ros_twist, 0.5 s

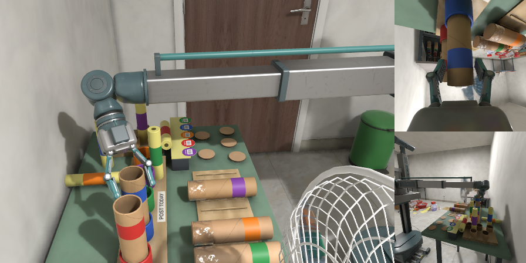R 1008 202 157, -30 64 -71, -91 -42 0, 63. Base. Camera 923 723 599, -8 -85 -51, -100 9 0

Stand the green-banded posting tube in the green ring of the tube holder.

twist: {linear: {x: 0.008, y: -0.020, z: 0.071}, angular: {x: -0.02, y: -0.02, z: 0.02}}
gripper: {position: 0.064}
cmd_vel: {linear: {x: 0.000, y: 0.000}, angular: {z: 0.000}}
